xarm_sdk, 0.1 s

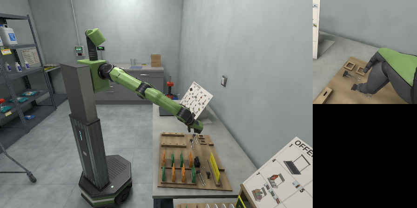R 195 -795 983, 30 28 -91, 62 -78 -3, 20, tips 15 22 125, 15 71 126, 6 43 75, -10 40 66. Base. Camera -666 -1104 1579, 74 53 -42, 59 -81 1
arm.set_servo_cartesian([195.4, -795.2, 982.6, -178.0, -24.2, 37.5])
arm.set_gripper_position(179)
arm.move_thumb(14.7, 22.0, 124.7)
arm.move_index(15.2, 71.1, 125.5)
arm.move_middle(6.4, 43.3, 74.7)
arm.move_ring(-9.9, 39.7, 66.4)
base.move(0.0, 0.0, 0.0)

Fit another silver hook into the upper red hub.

arm.set_servo_cartesian([195.4, -795.5, 961.3, -177.9, -24.3, 37.5])
arm.move_thumb(14.4, 22.3, 125.0)
arm.move_index(14.8, 71.6, 125.7)
arm.move_middle(6.4, 43.4, 75.0)
arm.move_ring(-10.0, 39.7, 66.5)
base.move(-0.1, 0.0, 0.0)
